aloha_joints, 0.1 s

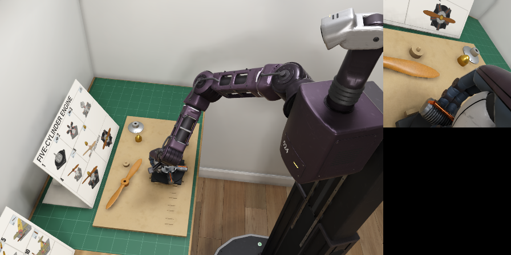R joints 46 48 -93 84 27 -76 135, 429 -332 73, 0 0 -100, 29 -96 0, 19, tips 13 22 104, 20 54 105, 5 54 105, -8 35 47, -18 35 43. Torso joints 870. Base. Camera 549 476 1179, -20 -65 -73, -97 24 5
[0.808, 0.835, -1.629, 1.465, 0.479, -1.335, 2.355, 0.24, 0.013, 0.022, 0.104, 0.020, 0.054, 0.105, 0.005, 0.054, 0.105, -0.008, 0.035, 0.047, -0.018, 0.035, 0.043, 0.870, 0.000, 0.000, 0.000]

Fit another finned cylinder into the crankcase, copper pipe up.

[0.799, 0.835, -1.623, 1.448, 0.483, -1.301, 2.351, 0.05, 0.014, 0.038, 0.100, 0.019, 0.047, 0.103, 0.005, 0.047, 0.102, -0.009, 0.035, 0.047, -0.018, 0.035, 0.043, 0.870, 0.000, 0.000, 0.000]
